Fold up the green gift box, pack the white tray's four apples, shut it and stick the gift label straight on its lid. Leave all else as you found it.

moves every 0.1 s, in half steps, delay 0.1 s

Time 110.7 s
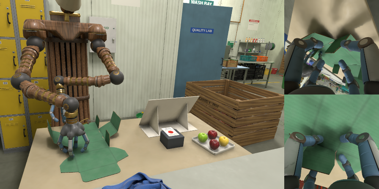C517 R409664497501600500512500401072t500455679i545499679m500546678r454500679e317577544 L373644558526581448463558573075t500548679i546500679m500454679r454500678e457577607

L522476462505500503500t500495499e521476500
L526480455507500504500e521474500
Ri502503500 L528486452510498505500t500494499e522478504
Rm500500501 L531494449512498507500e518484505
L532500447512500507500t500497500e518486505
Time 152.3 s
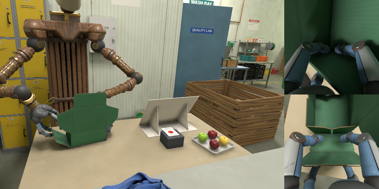C517 R377640517544586525482536409073t500454679i546500679m500546679r454500679e258592558 L446662543524572435407537506014t500526675i524503675m498493676r485501673e493590669

R554502534496500507500
R551508531493500512500
R540518524500500500500m501501501 Lr503499499
R528532519507500488500
R493498498499500502500m497506504r497504503 L500500500500500500500
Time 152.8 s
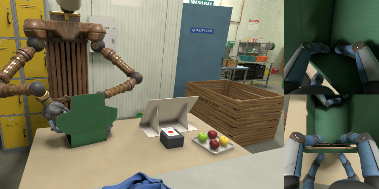C517 R388640524541588524480534408066t500454679i547499679m504540675r458494676e267590554 L446662544525572435407537505015t500526675i524503674m497492676r484501673e493590668

R488498493i498501500m495509505r494505505
Rm496507503r496504503
Rr497504502
Rm498507502
Rr498503501
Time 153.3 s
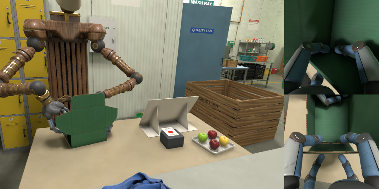C517 R387639523538590522480532407072t500454679i546500679m499546679r454500679e268590553 L446662544526572436407537505014t500526675i524504675m498492676r485501673e493590668

hold
Rm500504501
R509518508504500493500r499500500
R520536517510500483500m501503501r500499500
R526548524508500483500r499501501e505542532 Lm503510494r502499499
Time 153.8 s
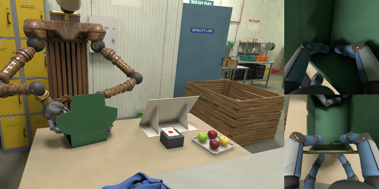C517 R388639524541588524480534408071t500454679i545500679m501544678r456499678e267590554 L446662544526572436407537505015t500526675i524504675m498492676r485501673e493590668

R525552522
R523552516497500505500m496505502r487506507
R515528510490500517500m500498500r495502503
R507512508490500515500m501497499r498500501
R502504506493500506500m501496499r500501500
